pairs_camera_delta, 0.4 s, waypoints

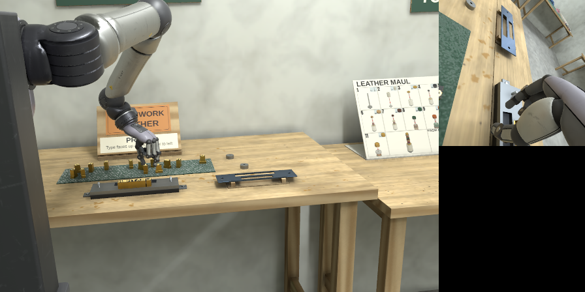R -196 44 1215, 4 96 28, 90 9 -44, 15, tips 13 19 105, 13 59 106, 5 36 62, -8 34 56. Base. Camera 435, -3 -96 -28

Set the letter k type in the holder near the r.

position x=-5 y=-14 z=+47 rotation rx=-1.0 ry=-39.1 rz=-10.9 grip=+1 thumb thumb_x=+0 thumb_y=+0 thumb_z=+0 index index_x=+0 index_y=+0 index_z=+0 middle middle_x=+0 middle_y=+0 middle_z=+0 ring ring_x=+0 ring_y=+0 ring_z=+0 | base forward=+0 left=+0 turn_left=+0.0
